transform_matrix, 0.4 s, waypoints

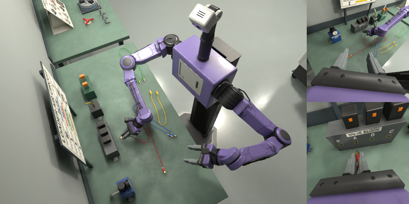R 597 -47 917, 77 -13 -62, -17 -99 0, 13. L 418 334 1176, 45 -67 -59, -83 -56 0, 56. Base. Camera 692 520 2155, -27 -45 -85, -81 58 -5
right matrix: 0.610 -0.169 0.774 0.597 -0.103 -0.986 -0.135 -0.047 0.785 0.003 -0.619 0.917; gripper: 0.013
left matrix: 0.327 -0.829 0.453 0.418 -0.486 -0.559 -0.672 0.334 0.811 0.000 -0.586 1.176; gripper: 0.056
base: 0.000 0.000 0.000

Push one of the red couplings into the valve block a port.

right matrix: 0.611 -0.169 0.774 0.609 -0.102 -0.986 -0.134 -0.049 0.785 0.003 -0.619 0.917; gripper: 0.000
left matrix: 0.326 -0.828 0.456 0.418 -0.486 -0.560 -0.671 0.334 0.811 -0.003 -0.585 1.176
